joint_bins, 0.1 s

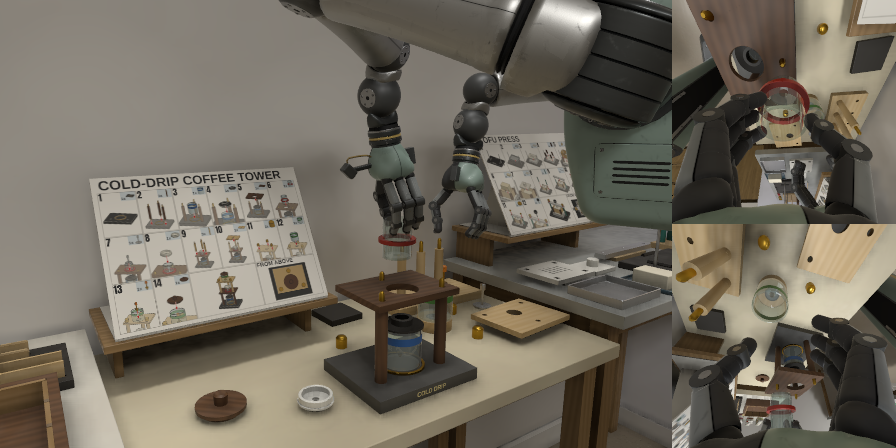R joints 103 65 -104 126 -72 11 -29, 427 -240 230, 0 26 -97, -100 -1 0, 64, tips 0 -42 145, 23 39 146, 0 39 147, -23 39 147. L joints 112 16 -105 106 -67 22 -29, 451 -15 281, -9 -15 -99, 85 -53 1, 50, tips 0 32 145, 23 -28 146, 0 -35 147, -23 -28 146. Torso joints 805. Base. Camera -13 815 466, 58 -79 -20, -81 -59 -1

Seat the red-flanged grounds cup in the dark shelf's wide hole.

128 128 128 128 128 128 128 130 128 128 128 128 128 128 128 128 128 128 128 128 127 137 128 141 128 124 131 72 128 128 128 128 128 128 128 128 128 128 128 128 128 128 128 128
